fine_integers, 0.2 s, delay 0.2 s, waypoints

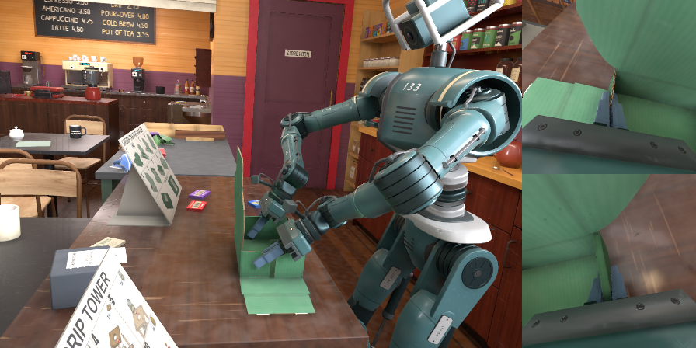R 470 -83 24, 55 -1 -84, -1 -100 1, 10. L 477 142 44, 81 1 -59, 1 -100 0, 2. Base. Camera 600 986 462, -13 -96 -24, -99 12 6
46983,-8308,2441,29958,-21,8943,979,47689,14213,4401,-27979,-87,-14168,226,0,0,0

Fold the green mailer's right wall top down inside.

46975,-8210,884,29976,132,8902,793,47638,14367,3307,-27980,19,-14131,26,-6,-16,-5
